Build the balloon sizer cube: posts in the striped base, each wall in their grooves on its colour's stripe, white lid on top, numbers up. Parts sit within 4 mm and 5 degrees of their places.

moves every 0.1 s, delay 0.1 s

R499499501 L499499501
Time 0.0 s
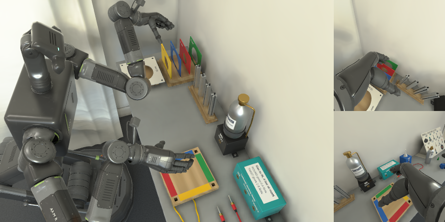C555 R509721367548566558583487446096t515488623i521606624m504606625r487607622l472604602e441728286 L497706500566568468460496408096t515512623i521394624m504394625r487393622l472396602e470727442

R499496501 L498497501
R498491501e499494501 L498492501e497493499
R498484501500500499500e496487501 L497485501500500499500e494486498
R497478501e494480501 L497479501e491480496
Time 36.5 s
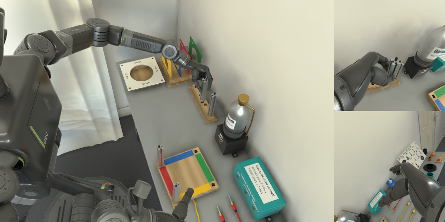C555 R525666299563548561570499429096t515488623i521606624m504606625r487607622l472604602e431674231 L536740451523575438406501466015t515468624i524439626m506438625r491459557l479460552e425691487

L489491448499499500500
L494496444
L499497443r500498499l500499500
L501499442499499500500
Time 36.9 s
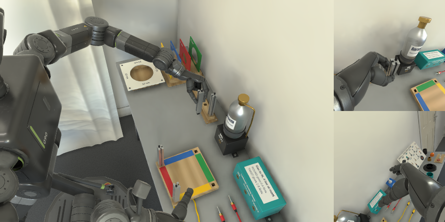C555 R525666299563548561570499429096t515488623i521606624m504606625r487607622l472604602e431674231 L533738430524574438406501465015t515468624i524439626m506438625r490458556l478459551e428696484

L502500442
L505502443500499500500e523523470
L507504444e525521466
L510506444500499500500e525521461
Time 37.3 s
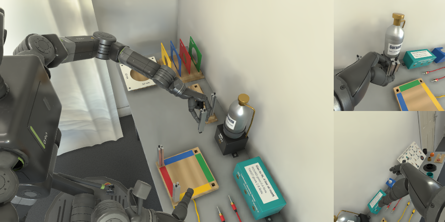C555 R525666299563548561570499429096t515488623i521606624m504606625r487607622l472604602e431674231 L535739406524574438407500464015t515468624i524439626m506438625r490457556l478458551e437706472

L511507444e524519457
L512507445500499500500e523517455
L512507446e522514454
L511509448500499500500e519511454
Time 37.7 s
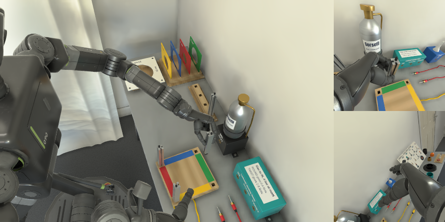C555 R525666298563548561570499429096t515488623i521606624m504606625r487607622l472604602e431674231 L540742383525574438407500463015t515468624i524439626m506438625r490457556l478458551e447713453

L509509452e516508456
L507509461500499499500e511506462
L505510471e507505471
L503509484
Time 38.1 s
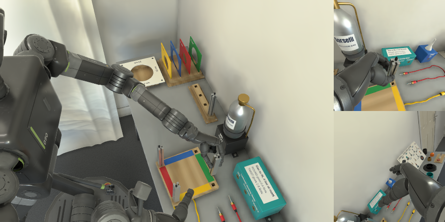C555 R525666298563548561570499429096t515488623i521606624m504606625r487607622l472604602e431674231 L545746364526574438408500462015t515468625i524439626m506438625r490457556l478458551e452716438

L501507493
hold
L499500501
hold
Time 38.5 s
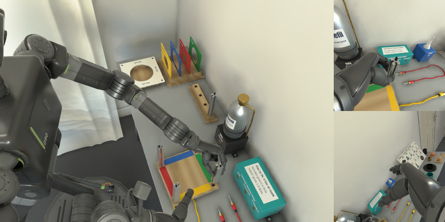C555 R525666299563548561570499429096t515488623i521606624m504606625r487607622l472604602e432674231 L546749361526574438408500462015t515468625i524439626m506438625r490457556l478458551e452716436

hold
Li499511496l501501501
Li499508497
hold
Lt502486496l501501501
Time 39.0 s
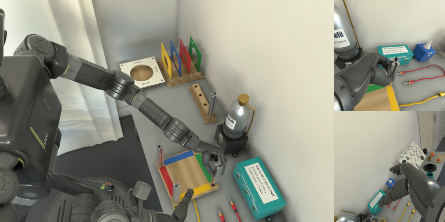C555 R525666298563548561570499429096t515488623i521606624m504606625r487607622l472604602e431674231 L546749361526574438408500462015t515468624i524439626m506438625r490457556l478459552e452717436

hold
Ll501501501
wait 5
L499498502
hold
hold
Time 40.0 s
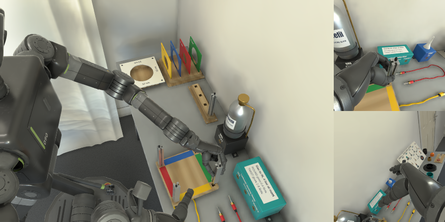C555 R525666298563548561570499429096t515488623i521606624m504606625r487607622l472604602e431674231 L546749361526574438408500462015t515468625i524439626m506438625r490457556l479460552e452716436

hold
L500503501499498501500
L500506502498497502500
L500507502498497502500
L499505501499499501500
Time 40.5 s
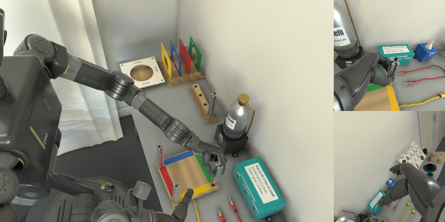C555 R525666298563548561570499429096t515488623i521606624m504606625r487607622l472604602e431674231 L546751361526574438409498459015t515468625i524439626m506438625r490457556l479460552e452717435

L499505500
L499506501
L499508501
L498509501
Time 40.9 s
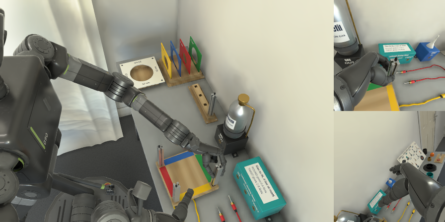C555 R525666298563548561570499429096t515488623i521606624m504606625r487607622l472604602e431674231 L546754361526574438409497459015t515468625i524439626m506438625r490457556l479460552e451718434

L499509501
L499508501
L499505501
hold
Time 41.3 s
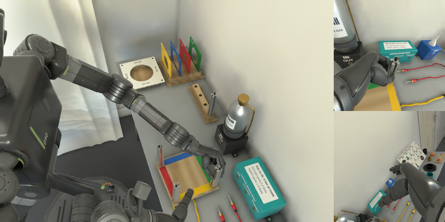C555 R525666298563548561570499429096t515488623i521606624m504606625r487607622l472604602e431674231 L546758361526574438409497459015t515468625i524439626m506438625r490457556l479460552e450719433

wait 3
L499500501
hold
hold
Lt501493498i499504499m500503499l500501501
Lt499500500i500501500m500501500l500500501
L499499502t500501500i500499500m500499500l500499500
L498498503t500501500i500498500m500498500l500499500
L497495505t500502500i500497500m500497500
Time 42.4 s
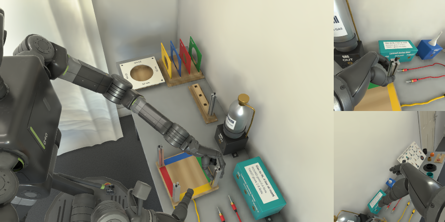C555 R525666298563548561570499429096t515488623i521606624m504606625r487607622l472604602e431674231 L546758361526574438409497459018t515470625i524438626m506437625r490457556l478460553e450719433

L497491507t500502500i500497500m500497500
L495486512t500508500i500492500m500492500r500502504l500500502e500496515
L493481517t500509499i500490499m500491500r500501504l500500503
L491477524m500493500r500503507l501501503
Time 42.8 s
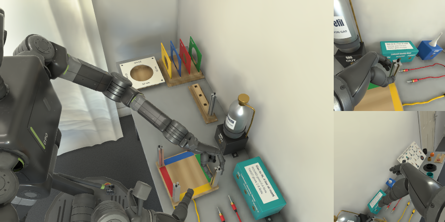C555 R525666298563548561570499429096t515488623i521606624m504606625r487607622l472604602e432674231 L544755365526574438409497459028t515475625i524432626m506431625r490458557l478460553e449718439

L490474530t500504500r500501504l501500502
L488473537500501500500i499499500r500500504l500500502
L487473542r500500502l500500502e489485542
L486474546500502500500r500500502e487482545
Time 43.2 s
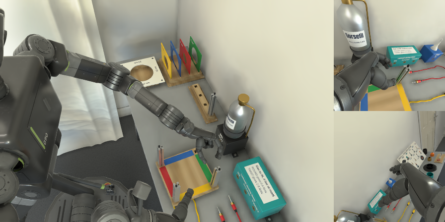C555 R525666298563548561570499429096t515488623i521606624m504606625r487607622l472604602e431674231 L540744378526574438409498459040t515481625i524426625m507426625r490459563l478460557e445715453

L487474549r500500502l501500502e484480545
L488476550500502499500r500500502e482479542
L489477551
L491483552500502500500r500501501l500501501
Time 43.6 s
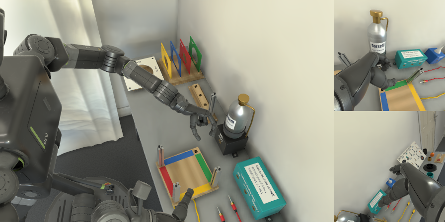C555 R525666299563548561570499429096t515488623i521606624m504606625r487607622l472604602e431674231 L535735397526574437408499461040t515481625i523426625m506426625r490459565l479460559e438706471

L494487554
L498492556500502500500
L501496556
L503498557500501499500
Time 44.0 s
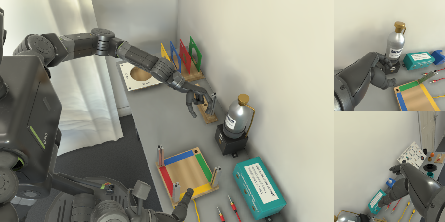C555 R525666299563548561570499429096t515488623i521606624m504606625r487607622l472604602e431674231 L532730420524574437407498463040t515481625i523426625m506426625r490460566l478461560e429697483

L503499556501501499500e486476519
L503500556e489479515
L504502553500501500500
L508509545500501500500
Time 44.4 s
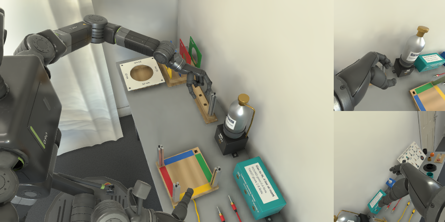C555 R525666299563548561570499429096t515488623i521606624m504606625r487607622l472604602e431674231 L534731443524574437407500464040t515481625i523426625m506426625r490460566l478461560e424689489

L513515535
L518524520501502500500
L522531509
L521532499
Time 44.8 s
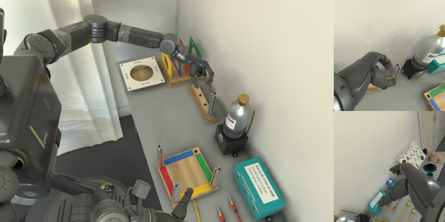C555 R525666299563548561570499429096t515488623i521606624m504606625r487607622l472604602e431674231 L539738455522574437406500466040t515481625i523426625m506426625r490460566l478461560e429694484

L517527494
L511519493500500499500
L505511494
L501505496
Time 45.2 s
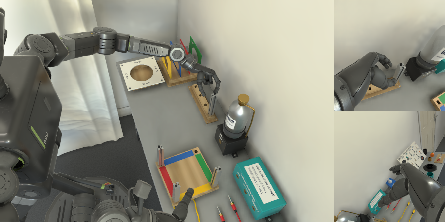C555 R525666299563548561570499429096t515488623i521606624m504606625r487607622l472604602e431674231 L546748454522574436406500467040t515481625i523426625m506426625r490460566l478461560e435699478

L500501498501500500500
hold
hold
L499499500
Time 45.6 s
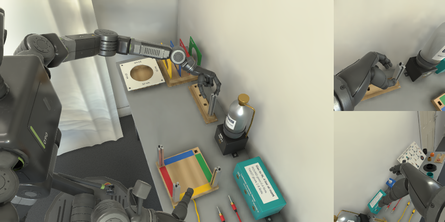C555 R525666299563548561570499429096t515488623i521606624m504606625r487607622l472604602e431674231 L546749453522574437406500467040t515481625i523426625m506426625r490460566l478461560e436700477

hold
hold
L499498500
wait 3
L501505493t500494500i500505500m500505500
L504512487
L504516484t500494500m500505500
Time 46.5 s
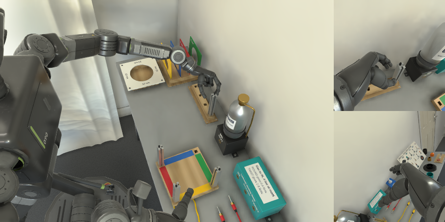C555 R525666299563548561570499429096t515488623i521606624m504606625r487607622l472604602e431674231 L547751451522574437406500467035t515478625i523428625m506428625r490460566l478461560e437701476

L504514488t500495500i500505500m500505500
L502510491t500495500m500505500
L501506494t500495500i500505500m500505500
Lt500495500i500505500m500505500
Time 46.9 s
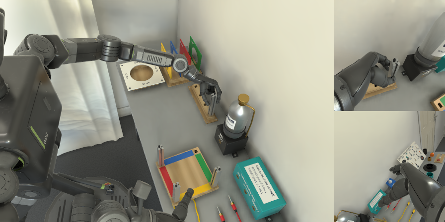C555 R525666299563548561570499429096t515488623i521606624m504606625r487607622l472604602e431674231 L549756447522574437406500467022t515472625i523434625m506435625r490460566l478461560e439703472

L499500499t500495500i500505500m500505500
Lt500499500i500505500m500501500
Lt500496498i500501499m500502499
Lt500490497i500503499m500504498r500500498l501499498
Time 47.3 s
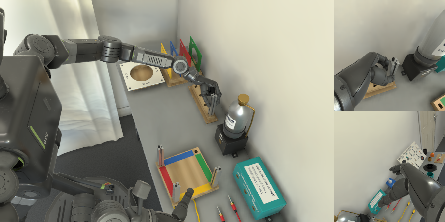C555 R525666299563548561570499429096t515488623i521606624m504606625r487607622l472604602e431674231 L549757446522574437406500467017t515470625i524438626m507437626r490460566l478461560e439703472

Lt501484495i499505498m499506497r500500497
Lt501484495i499506498m499507497l501500497
Li499507498r500500497l501500497
Lr500500497
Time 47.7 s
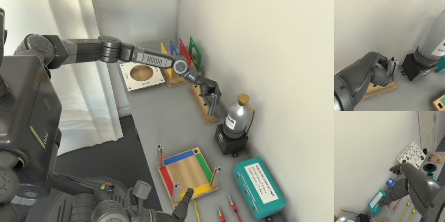C555 R525666299563548561570499429096t515488623i521606624m504606625r487607622l472604602e431674231 L549757446522574437406500467015t515468624i523438625m506438625r490460564l479461557e439703472

L499498500t502486496r500500497l500500498
L499493500r500500497l500500498
L499486500
L499479499r500499497l500499498
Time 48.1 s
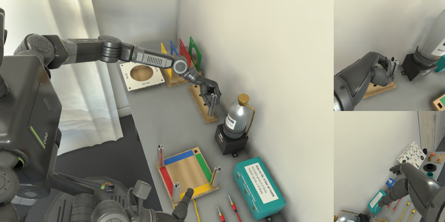C555 R525666299563548561570499429096t515488623i521606624m504606625r487607622l472604602e431674231 L549756446522574437406500467015t515468624i524438625m506438625r490460560l479461554e438702473

L497477497e498487511
L495478489e496486512
L491481481r499499498l500499498
L487488469500499500500
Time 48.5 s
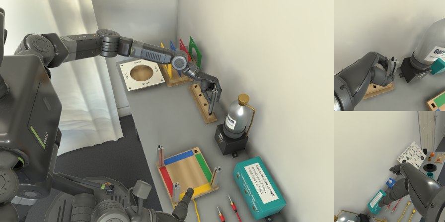C555 R525666299563548561570499429096t515488623i521606624m504606625r487607622l472604602e431674231 L548747443522575437406500467015t515468624i524438625m506438625r490459558l479460553e437698478

L484492461
L480497454499498500500r500498499
L479499451
L479499449499498500500
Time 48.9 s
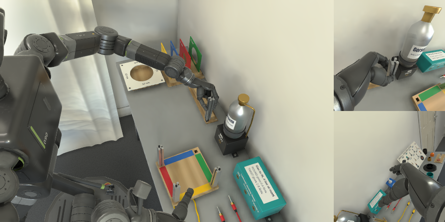C555 R525666299563548561570499429096t515488623i521606624m504606625r487607622l472604602e431674231 L541745427524574438406500465015t515468624i524438625m506438625r490458556l478459551e434701478

L480499451500498500500
L481501455
L483503459500499500500
L486505468
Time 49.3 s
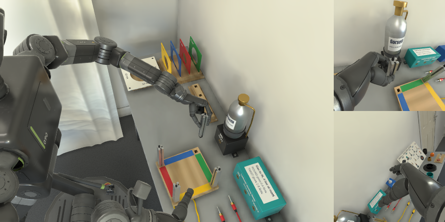C555 R525666299563548561570499429096t515488623i521606624m504606625r487607622l472604602e431674231 L534746407525574438407500462015t515468624i524438625m506438625r490457556l478459551e433710471

L489506476499499500500
L494507487
L497505494
L498503499
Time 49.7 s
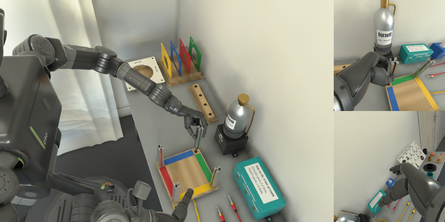C555 R525666298563548561570499429096t515488623i521606624m504606625r487607622l472604602e431674231 L530749398526574438408500461015t515468624i524438625m506438625r490457556l478459551e432715467

hold
hold
hold
Li499508498l501501502
hold
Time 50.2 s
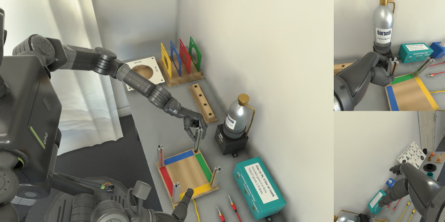C555 R525666299563548561570499429096t515488623i521606624m504606625r487607622l472604602e431674231 L530749398526574438408500461015t515468624i524438625m506438625r490457556l478459551e432715467

hold
Ll501501501
Ll501501501
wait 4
L500502501500499499500
L500505501500498498500
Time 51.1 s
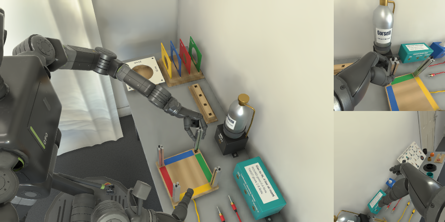C555 R525666299563548561570499429096t515488623i521606624m504606625r487607622l472604602e431674231 L530750398526574438408500461015t515468624i524438626m506438625r490457556l479461553e432715466

L499506501
L499506501
L499506501
L499506501
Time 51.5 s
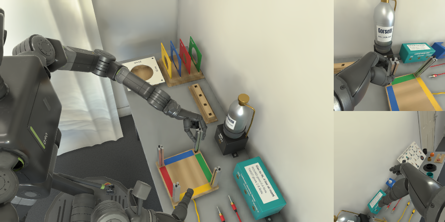C555 R525666298563548561570499429096t515488623i521606624m504606625r487607622l472604602e431674231 L530753398528574438408501460015t515468624i524438626m506438625r490457556l479461553e431717465

L499507500
L499509500e500500499
L499510501
L500509502
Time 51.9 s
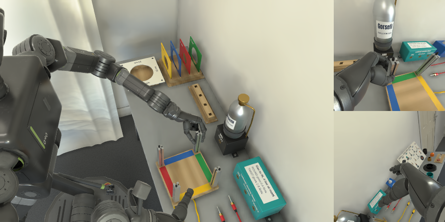C555 R525666298563548561570499429096t515488623i521606624m504606625r487607622l472604602e431674231 L530756398528574438408501460015t515468624i524438626m506438625r490457556l479461553e430717465

L499506500
L499502500
hold
hold
Lt501493498i499504499m500503499l500501501
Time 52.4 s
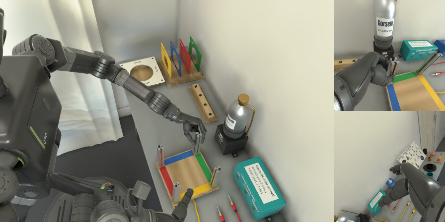C555 R525666299563548561570499429096t515488623i521606624m504606625r487607622l472604602e431674231 L530758398528573438408501460015t515468624i524438626m506438625r490457556l479461553e430718464

L499499502t499500500i500501500m500501500l500500501
Lt500501500i500499500m500499500l500499500
L499498502t500501500i500498500m500498500l500499500
L498495504t500502500i500497500m500497500
L497491507t500502500i500497500m500497500
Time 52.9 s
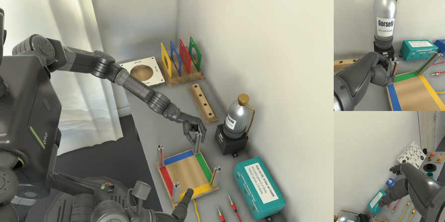C555 R525666298563548561570499429096t515488623i521606624m504606625r487607622l472604602e431674231 L530757399528574438408501460020t515470625i524436626m506436625r490457556l478460553e430718465

L495487511t500506500i500495500m500495500r500502503l501500502
L493483516r500501503l501502503
L492481522503500501500r500502507
L491481528506500503500t500501500r500500504l501501502
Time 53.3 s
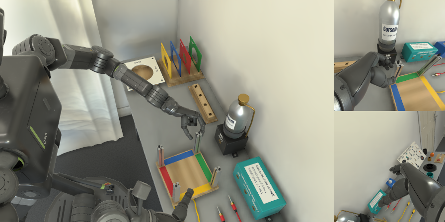C555 R525666299563548561570499429096t515488623i521606624m504606625r487607622l472604602e431674231 L527751405528575440409502460030t515476625i524431626m506431625r490458560l479462556e427714471

L490483534509501504500r500501503l500500502
L489486538512501505500r500500502
L489489541515501506500
L489491542517501507500r500500502l500499501e498473520
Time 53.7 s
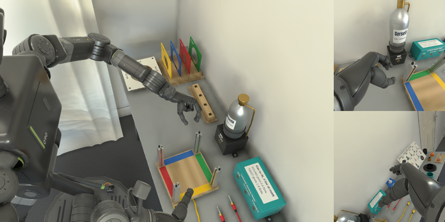C555 R525666299563548561570499429096t515488623i521606624m504606625r487607622l472604602e431674231 L523746420522585453408502461030t515476625i524431626m506431625r490459563l479462558e425704480

L489494543518501507500r500500502e498474517
L489494543518501507500l501499501e496477515
L489494544518500507500r500501501l501500501e496480512
L490494543518500507500r500501501e497482510
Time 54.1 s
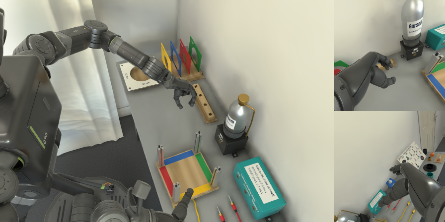C555 R525666299563548561570499429096t515488623i521606624m504606625r487607622l472604602e431674231 L518744439512596476408502462030t515476625i524431626m506431625r490459565l479461559e424694487

L490494543518501507500l500500501
L489494542518501507500
L489494543518501507500
L489495542518501507500
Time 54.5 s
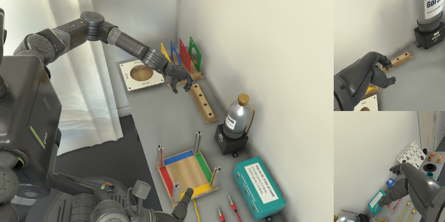C555 R525666299563548561570499429096t515488623i521606624m504606625r487607622l472604602e431674231 L513742457502600501407502463030t515476625i524431626m506431625r490460566l479461560e421688490

L489495543519500507500
L489495543519500506500
L490495543518501506500
L490496542518501506500
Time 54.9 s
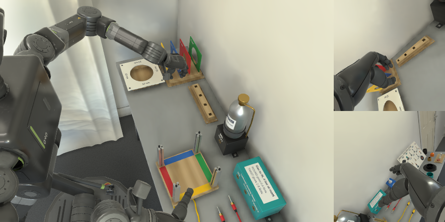C555 R525666299563548561570499429096t515488623i521606624m504606625r487607622l472604602e431674231 L508740476493596526406502465030t515476625i524431626m506431625r490460566l479461560e419684492

L489496543519500506500
L489497542518500506500
L489499542517500506500
L489501540516501506500
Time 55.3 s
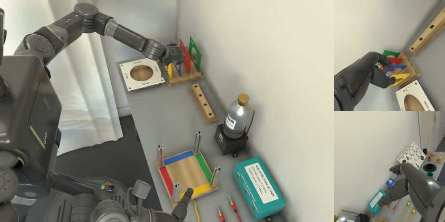C555 R525666299563548561570499429096t515488623i521606624m504606625r487607622l472604602e431674231 L503739495484586549406503466030t515476625i524431626m506431625r490460566l479461560e416682494

L491503533513501504500
L493505527509500503500e497496502
L495506517505500501500
L497505511
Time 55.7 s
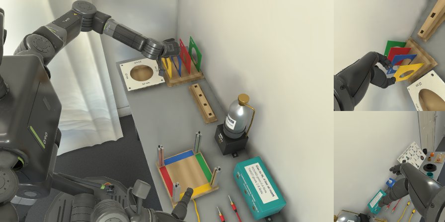C555 R525666299563548561570499429096t515488623i521606624m504606625r487607622l472604602e431674231 L500741507481577561406503466030t515476625i524431626m506431625r490460566l479461560e414680495

L498504504501500500500
hold
hold
hold
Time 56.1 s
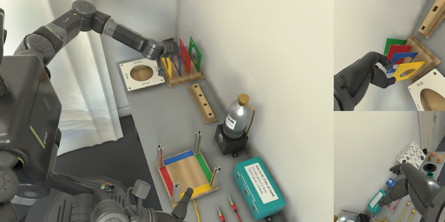C555 R525666299563548561570499429096t515488623i521606624m504606625r487607622l472604602e431674231 L499742508481577561406503466030t515476625i524431626m506431625r490460566l479461560e414681495

hold
hold
L500499499
L501499499
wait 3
L498506505t500494500i500507500m500505500
L497513511
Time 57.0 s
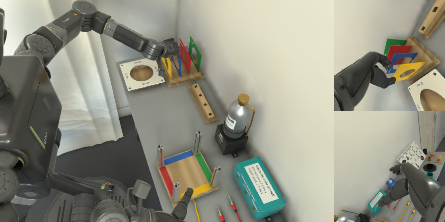C555 R525666299563548561570499429096t515488623i521606624m504606625r487607622l472604602e431674231 L500742508481577561406503467030t515476625i524431626m506431625r490460566l479461560e414681495

L496516514t500494500i500507500m500505500
L496514512t500495500i500507500m500505500
L497510508t500495500i500507500m500505500
L498506506t500495500i500507500m500505500
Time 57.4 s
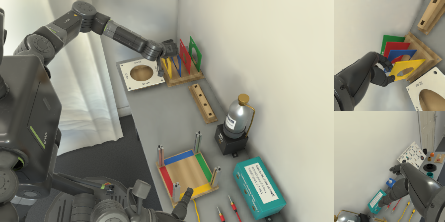C555 R525666299563548561570499429096t515488623i521606624m504606625r487607622l472604602e431674231 L498749513480577561406503466014t515468625i524440626m506437625r490460566l479461560e413682495

Lt500495500i500507500m500505500
Lt500495500i500506499m500505500
Lt500495500m500505500
Lt500499500m500505500
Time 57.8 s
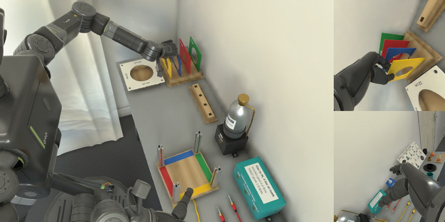C555 R525666299563548561570499429096t515488623i521606624m504606625r487607622l472604602e431674231 L498750514481577561406503466003t515464625i524447626m506444626r490460566l479461560e413682495

Lt500497499
L499498500t500492497i498506498m500502498r500500499l500500499
L499492500t501486495i498508497m500503497r500500497l500500497
L500484499t501483494i497509497m500505497l501500497
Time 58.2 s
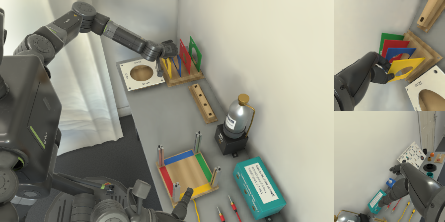C555 R525666299563548561570499429096t515488623i521606624m504606625r487607622l472604602e431674231 L498750514481577561406503466001t515462625i524447626m506447625r490460566l479461559e413682495

L500477499500501500500r500500497
L500472497t501485495i497510497r500500497l501499497
L500470491500503499500i497510496
L501469483500505499500m499506497r500500497
